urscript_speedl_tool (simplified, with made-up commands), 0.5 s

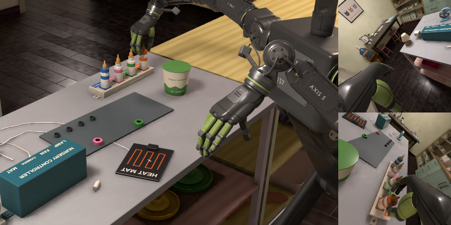R -69 873 2092, -2 100 0, -71 -1 -71, 39, tips 15 20 124, 24 74 125, 6 74 125, -10 40 66, -21 39 59. L 148 654 1060, 0 100 0, 90 0 43, 96, tips 15 12 123, 21 -106 124, 4 -106 125, -13 -107 122, -28 -104 102. Base. Camera 1840, 2 48 88, 100 -4 0

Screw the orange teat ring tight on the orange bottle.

right: speedl(in_tool([0.001, -0.003, 0.001, 0.00, 0.00, -0.03]), a=5)
right: rq_move(151)
right: set_thumb([0.000, 0.000, 0.000])
right: set_index([0.000, 0.000, 0.000])
right: set_middle([0.000, 0.000, 0.000])
right: set_ring([0.000, 0.000, 0.000])
right: set_little([0.000, 0.000, 0.000])
left: speedl(in_tool([0.000, 0.000, 0.000, 0.00, 0.00, 0.00]), a=5)
left: rq_move(0)
left: set_thumb([0.000, 0.000, 0.000])
left: set_index([0.000, 0.000, 0.000])
left: set_middle([0.000, 0.000, 0.000])
left: set_ring([0.000, 0.000, 0.000])
left: set_little([0.000, 0.000, 0.000])
set_base([0.000, 0.000, 0.000])
